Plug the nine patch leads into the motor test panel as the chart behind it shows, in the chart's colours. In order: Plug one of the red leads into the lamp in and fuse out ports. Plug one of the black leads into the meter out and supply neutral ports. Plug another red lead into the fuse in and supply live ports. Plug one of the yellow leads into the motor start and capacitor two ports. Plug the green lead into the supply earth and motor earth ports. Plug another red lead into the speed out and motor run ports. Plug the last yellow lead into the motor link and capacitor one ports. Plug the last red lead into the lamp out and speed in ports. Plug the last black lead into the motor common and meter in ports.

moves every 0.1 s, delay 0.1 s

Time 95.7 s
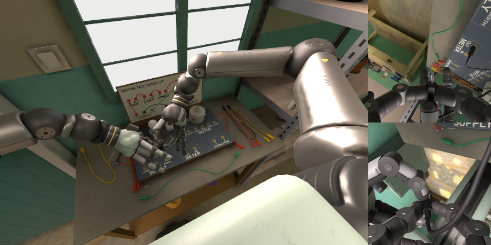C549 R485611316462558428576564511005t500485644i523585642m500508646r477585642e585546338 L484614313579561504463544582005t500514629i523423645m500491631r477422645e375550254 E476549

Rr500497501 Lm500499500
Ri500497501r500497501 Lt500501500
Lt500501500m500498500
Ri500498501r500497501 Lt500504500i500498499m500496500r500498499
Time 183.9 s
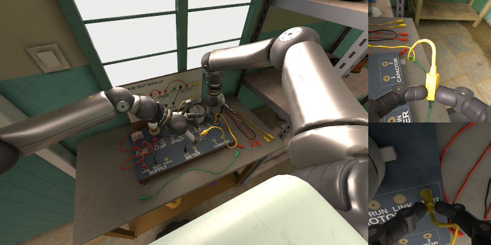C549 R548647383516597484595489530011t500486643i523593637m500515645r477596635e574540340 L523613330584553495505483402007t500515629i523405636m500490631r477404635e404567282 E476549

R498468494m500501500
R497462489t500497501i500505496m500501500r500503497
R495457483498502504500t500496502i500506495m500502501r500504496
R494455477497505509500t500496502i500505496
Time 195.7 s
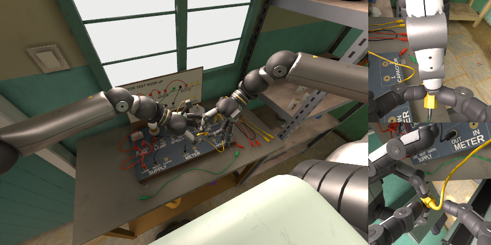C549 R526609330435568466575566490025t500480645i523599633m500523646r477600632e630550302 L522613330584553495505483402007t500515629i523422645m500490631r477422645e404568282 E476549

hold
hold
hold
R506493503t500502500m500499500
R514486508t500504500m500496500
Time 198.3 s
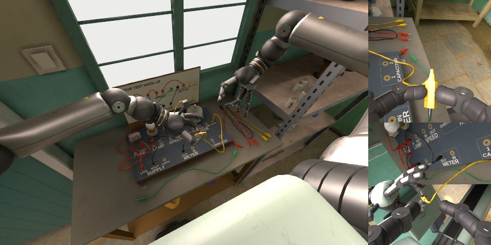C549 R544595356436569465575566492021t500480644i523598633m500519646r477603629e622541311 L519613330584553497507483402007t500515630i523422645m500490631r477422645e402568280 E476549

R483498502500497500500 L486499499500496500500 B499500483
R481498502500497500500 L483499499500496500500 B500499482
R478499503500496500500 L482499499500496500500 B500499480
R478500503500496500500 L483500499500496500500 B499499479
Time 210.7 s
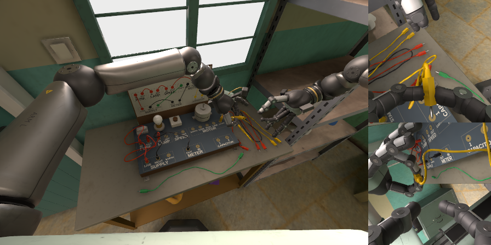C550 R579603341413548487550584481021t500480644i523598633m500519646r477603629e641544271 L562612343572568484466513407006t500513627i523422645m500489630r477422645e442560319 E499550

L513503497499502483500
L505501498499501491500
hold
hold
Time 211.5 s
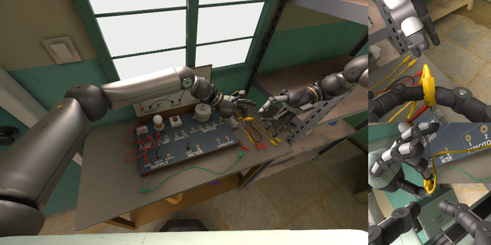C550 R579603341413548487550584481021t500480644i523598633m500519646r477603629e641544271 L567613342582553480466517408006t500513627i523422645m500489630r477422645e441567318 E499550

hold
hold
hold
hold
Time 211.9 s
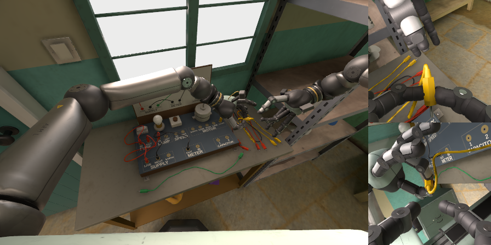C550 R579602341413548487550584481021t500480644i523598633m500519646r477603629e641544271 L567613342582553480466517407006t500513627i523422645m500489630r477422645e441567318 E499550

hold
hold
hold
R496501497496506500500
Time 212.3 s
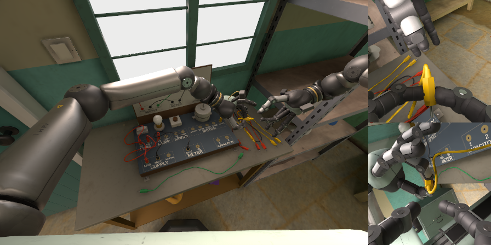C550 R579602341413548487550584481021t500480644i523598633m500519646r477603629e641544271 L567613342582553480466517407006t500513627i523422645m500489630r477422645e441567318 E499550

R493503496492512501500
R493503495491514501500
R493503496491514501500
R492503496491514502500 Lt500486492m500525480r500501500
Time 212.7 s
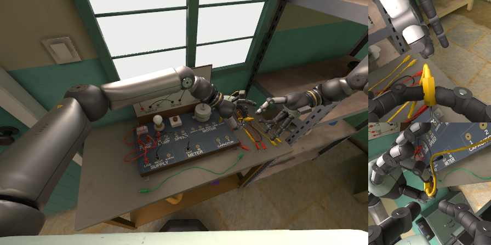C550 R577604340412547494546582466021t500480644i523598633m500519646r477603629e644549264 L567613342582553480466517407006t500513627i523422645m500489630r477422645e441567318 E499550

R491504497491514502500
R488506501495508501500
R486508505
R486508505500501500500
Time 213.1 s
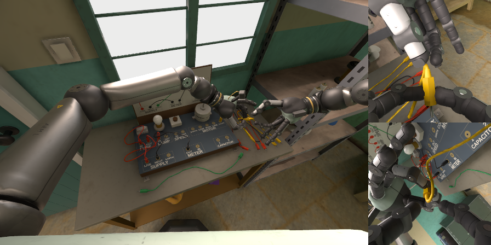C550 R573606341411545504537578450021t500480644i523598633m500519646r477603629e646553259 L567613343582553480466517408006t500513627i523422645m500489629r477423645e441567318 E499550

R489507503
R494503500
R498500499
hold
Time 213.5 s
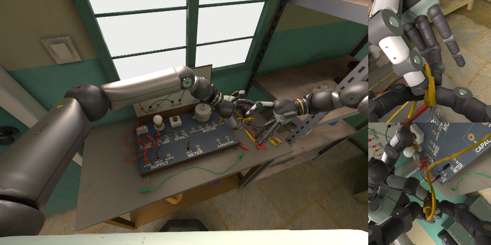C550 R570609342411545505536578449021t500480644i523598633m500519646r477603629e646554259 L567613342582553480466517407006t500513627i523422645m500489629r477423645e441567318 E499550

Rt500501500m500499500
Rt500504500m500496500
hold
Rt500504500m500496500
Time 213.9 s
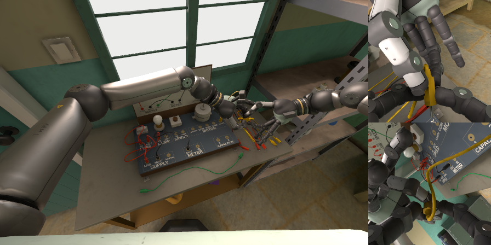C550 R570609342411545505536578449017t500482644i523598633m500517646r477603629e646554260 L567613343582553480466517407006t500513627i523422645m500489629r477423645e441567318 E499550

Rt500504500m500496500
Rt500504500m500496500
Rt500499500m500496500
Rm500495500
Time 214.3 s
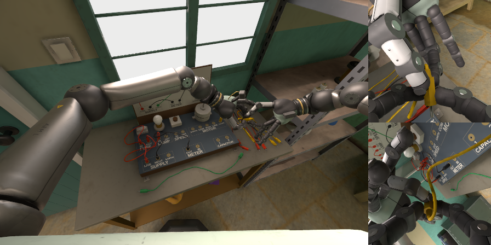C550 R570609342411545505536578449010t500485645i523598633m500513647r477603629e646554260 L567613342582553480466517407006t500513627i523422645m500489629r477423645e441567318 E499550

Rt500505498m500493497r500499501
Rt500517493i500502498m500478489r500495504
Rt500527487i500499501m500466478r500494505
Rt500528484i500496503m500463474r500494505
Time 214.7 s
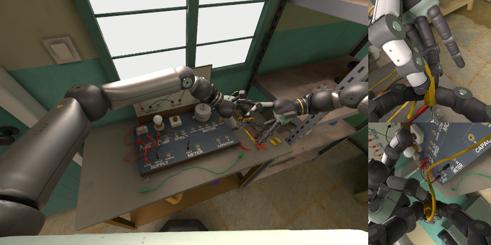C550 R570609342411545505536578449006t500486644i523597634m500510646r477600631e646554260 L567613342582553480466517407006t500513627i523422645m500489629r477423645e441567318 E499550

Rt500527485i500495504r500494505
Ri500495504m500462474r500494505
Ri500495503r500493505
Rr500493504
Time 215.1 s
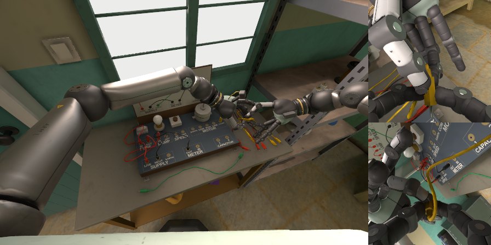C550 R569609342411545505536578449005t500487644i523592638m500510646r477593637e646554260 L567613342582553480466517408006t500513627i523422645m500489630r477423645e441567318 E499550

Ri500497502r500493504
Ri500495503r500493504 Lt500490495m500520486
Rr500493504 Lt500496499m500508496
Lt500501500m500501500
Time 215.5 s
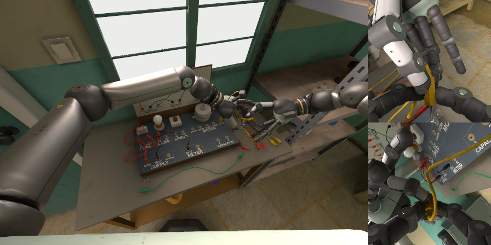C550 R569609342411545505536578449005t500487644i523586641m500510646r477585642e646554260 L567613342582553480466517408006t500513628i523422645m500489630r477423645e441567318 E499550

Ri500498501r500495502 Lm500500499
Lt500501499m500500499
Ri500498501r500497501 Lm500500499
Lt500503499i500498499m500498499r500498499
Lt500506500i500491495m500494499r500490495
Ri500498501 Lt500508501i500486492m500493500r500486493
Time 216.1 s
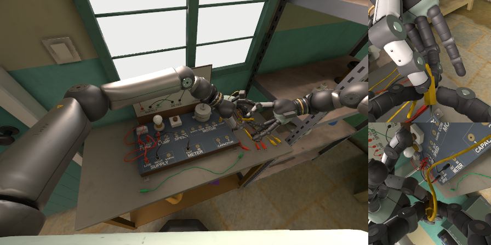C550 R570609342411545505536578449005t500487644i523583643m500510646r477578645e646554260 L567613343582553480466517407013t500516627i523421645m500486630r477422644e441567318 E499550

Lt500504501i500486492m500495501r500483490
Lt500501501i500488492m500498501r500485490
Li500490493r500489492
Li500491493r500493494
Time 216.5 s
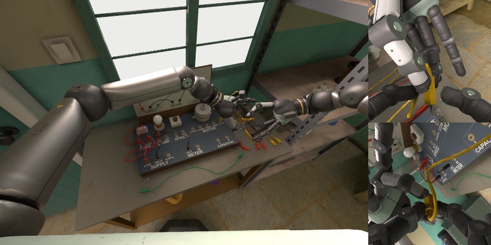C550 R570609342411545505536578449005t500487644i523581644m500510646r477578645e646554260 L567613343582553480466517407023t500521628i523405635m500481630r477403634e441567318 E499550

hold
Lr500498498
hold
hold
L489502500
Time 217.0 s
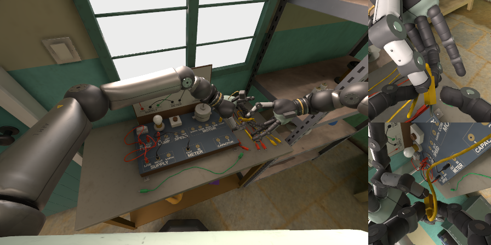C550 R570609342411545505536578449005t500487644i523581644m500510646r477578645e646554260 L567613343582553480466517407022t500521629i523398630m500481630r477398629e441567318 E499550

L478504501501501500500
L473505499507504502500
L475504496513508503500
L475505494515510503500
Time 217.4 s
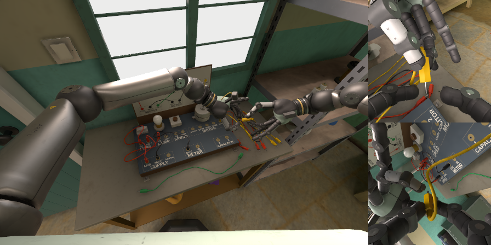C550 R570609342411545505536578449005t500487644i523581644m500510646r477578645e646554260 L559615343581556480462523410022t500521629i523398630m500481630r477397629e433565317 E499550

R500499499 L473506492515511504500
R499498505 L471507489515511504500e482483498
R497497510500499498500 L470507488515511504500
R492498512501497492500 L469507487514512504500
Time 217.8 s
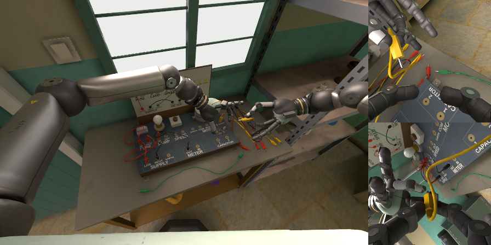C550 R570609343411544505536578449005t500487644i523581644m500510646r477578645e645554261 L549618340575563481449538423022t500521629i523398630m500481630r477397629e427561317 E499550

R488501510501496485500 L470507486513512504500
R486504509501495481500 L470507485514513504500
R486507508501494481500 L471507484513513504500
R487512508501493481500 L471507484513514504500
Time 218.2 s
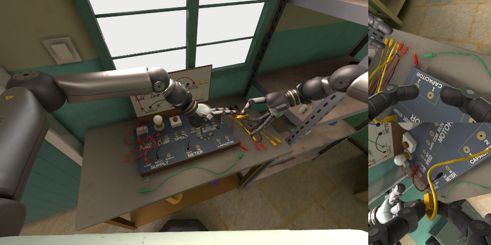C550 R566610348420560501552571452005t500487644i523581644m500510646r477578645e642549270 L536621335568571483434549443022t500521629i523398630m500481630r477397629e418555315 E499550

R489517507500493481500 L471507484513514504500e487483494
R491520505500494481500 L471507483512514505500e486483495
R492520504500494482500 L472507483512514505500
R494521502500493482500 L472507482511514505500
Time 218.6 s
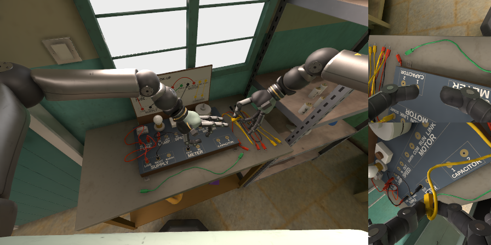C550 R562618351440580494574553459005t500487644i523581644m500510646r477578645e633543284 L524625328560579484422553468022t500521629i523398630m500481630r477397629e412549312 E499550

R495521502500493481500e468486531 L472507482511515505500
R495520501500493481500 L472507483511515504500
R496518501499493482500 L472507483510515504500
R496516500499493482500 L473507482509515505500e492488494
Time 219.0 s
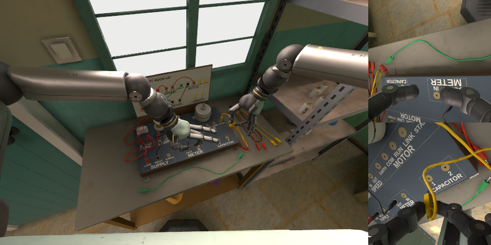C550 R560629352467594488591528469005t500487644i523581644m500510646r477578645e618537299 L510628320550586487414550498022t500521629i523398630m500481630r477397629e404544308 E499550

R496516500498493482500 L473507481510516505500
R497515500498493482500 L473507482509516505500
R498515499498493483500 L472508482508516506500
R498515499499496489500 L473508483508516505500
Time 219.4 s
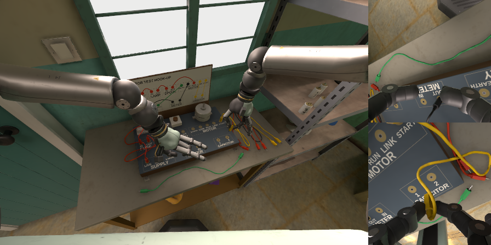C550 R560635353491598483597505477005t500487644i523581644m500510646r477578645e605535307 L500632314541590488413543522022t500521629i523398630m500481630r477397629e401540305 E499550

R499517499 L473510481508516505500
R501511499 L476509482508516506500
L475510482507517506500e496493496
L475510482506517506500
